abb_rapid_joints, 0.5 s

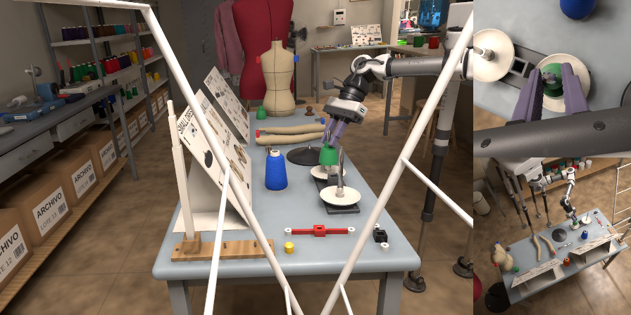R joints -67 98 90 128 118 77 -80, 744 52 127, 56 14 -81, 25 -97 0, 21. Torso joints 601. Base. Camera 1212 851 467, -22 -90 -38, -96 27 -8
MoveAbsJ [-67.2,98.3,89.5,127.9,118.3,77.3,-80.5], vmax, fine, tool0;
g_MoveTo 20.9;
Set_torso [601.4];
Set_base [0.0,0.0,0.0];

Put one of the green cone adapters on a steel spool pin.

MoveAbsJ [-66.8,95.6,94.0,128.1,123.5,76.0,-82.1], vmax, fine, tool0;
g_MoveTo 0.3;
Set_base [0.2,0.1,0.0];
